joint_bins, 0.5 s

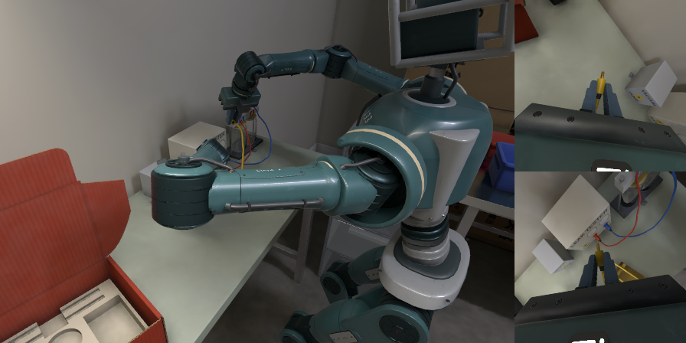R joints 102 6 -91 79 -105 92 96, 552 9 251, 43 -13 -89, -40 -92 -6, 13. L joints 108 59 -123 119 -131 69 117, 505 312 129, 56 24 -79, 64 -73 23, 13. Torso joints 359. Base. Camera -79 718 671, 50 -67 -54, -79 -61 3

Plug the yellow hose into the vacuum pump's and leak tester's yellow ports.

97 132 123 122 116 73 67 1 118 126 134 122 115 74 88 1 128 128 128 128
